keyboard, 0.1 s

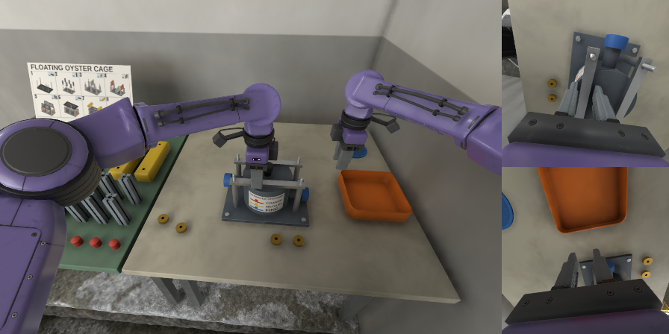R 258 423 488, 0 100 0, -8 0 -100, 30. L 17 421 413, 0 100 -1, 9 1 100, 30. Base. Camera 556, 0 68 74, 100 0 0

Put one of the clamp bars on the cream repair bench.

-
